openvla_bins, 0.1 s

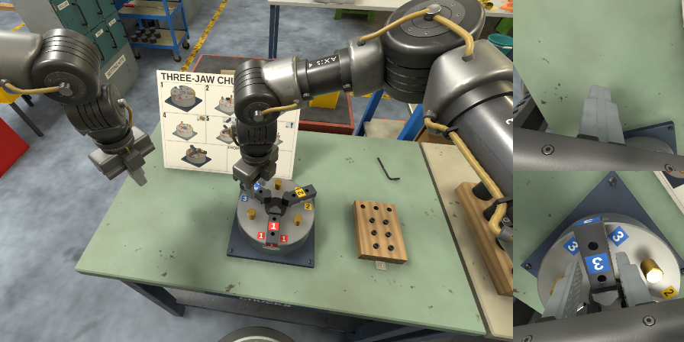R -1 41 641, 0 62 79, 62 -62 49, 38. L -275 20 594, 0 62 78, 62 -62 49, 0. Base. Camera 651, 0 -62 -78

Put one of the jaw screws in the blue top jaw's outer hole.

134 125 120 128 128 128 88 128 128 128 128 128 128 0 128 128 128
